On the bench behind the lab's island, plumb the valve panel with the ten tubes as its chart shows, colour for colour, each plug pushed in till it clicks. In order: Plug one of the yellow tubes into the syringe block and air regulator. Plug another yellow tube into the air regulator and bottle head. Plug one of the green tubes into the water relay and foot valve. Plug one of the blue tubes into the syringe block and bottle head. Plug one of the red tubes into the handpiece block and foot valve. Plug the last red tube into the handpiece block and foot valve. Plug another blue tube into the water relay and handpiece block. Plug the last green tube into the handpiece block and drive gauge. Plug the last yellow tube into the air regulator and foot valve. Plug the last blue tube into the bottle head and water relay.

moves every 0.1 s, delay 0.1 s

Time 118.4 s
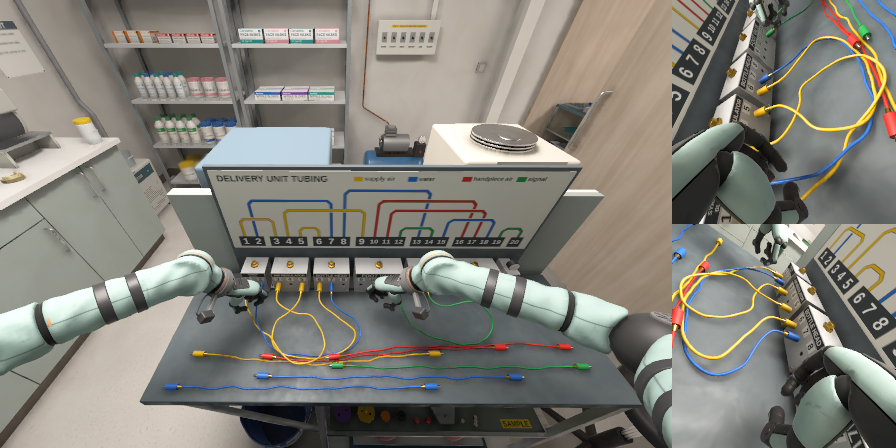C538 R530636346494600495420499560007t515526591i515553591m506537562e608576291 L444636342489599497420489442007t515474590i515447591m506464562e382572279 E500538

R539498486500518499500 L499499484502482499500
R539498486500518499500 L498499484502481499500
R540499486500518498500 L498498483501481498500
R539499486501519498500 L499498483501482498500
R538499486501519498500 L498499484502482498500
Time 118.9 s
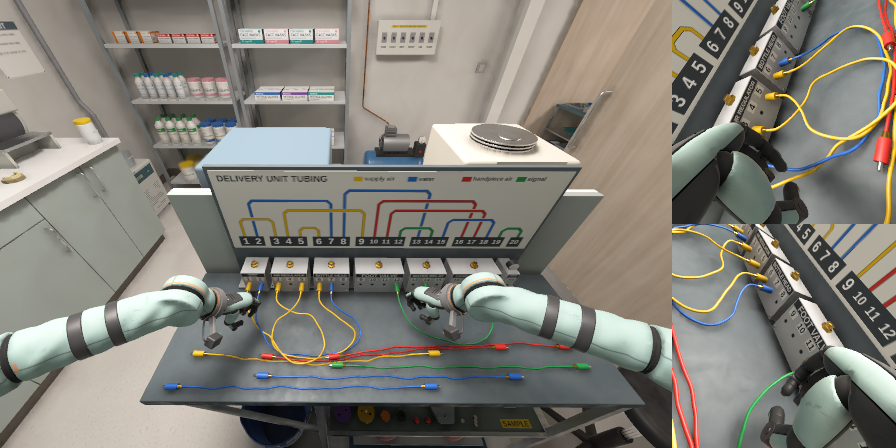C538 R552635339496600497445500584007t515526591i515553591m506537562e622572275 L444635334493600497445494417007t515474590i515447591m506464562e377574270 E500538

R539499487500518498500 L498499483502482498500
R539498487500518498500 L499498483501482499500
R539498486501518498500 L499498483501481499500
R538498486501518498500 L498499483501482498500
R535498487500517499500 L498498484501483498500
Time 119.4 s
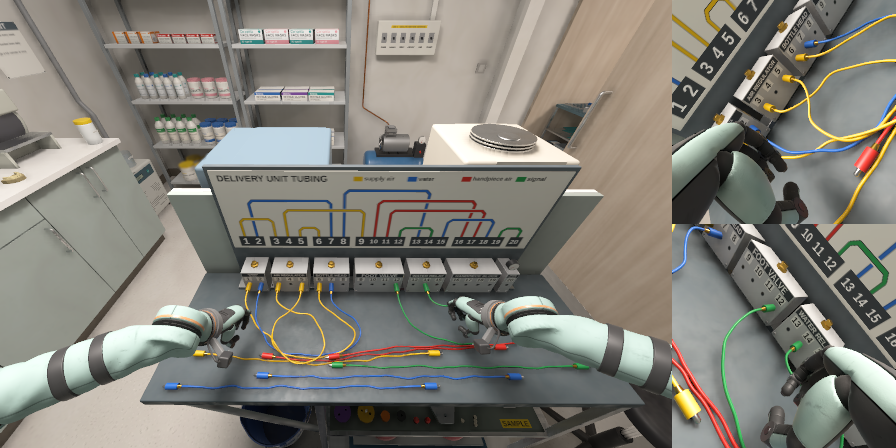C538 R575635332498600500478500598007t515526591i515553591m506537562e631566260 L443635325497600498477498403007t515474590i515447591m506464562e377580262 E500538

R528499490500513499500 L499498488501487499500
R519499493500509499500 L499499492501491500500
R510498496500505499500 L499499495501495500500
hold
hold
